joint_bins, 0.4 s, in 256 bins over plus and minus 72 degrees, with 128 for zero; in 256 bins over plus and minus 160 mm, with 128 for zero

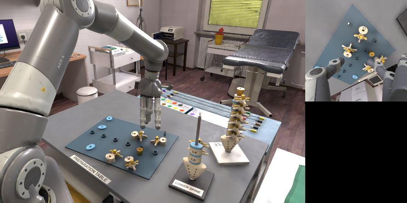R joints -44 41 -25 84 0 79 106, 573 297 934, -15 3 -99, -42 -91 3, 66, tips 0 -47 176, 30 123 158, 0 42 178, -30 123 158. Torso joints 720. Base. Camera 111 -409 1405, 52 74 -43, 82 -57 1

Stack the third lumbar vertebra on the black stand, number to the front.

110 134 119 136 140 107 173 109 128 128 128 128 129 127 128 128 128 128 129 127 128 128 128 128
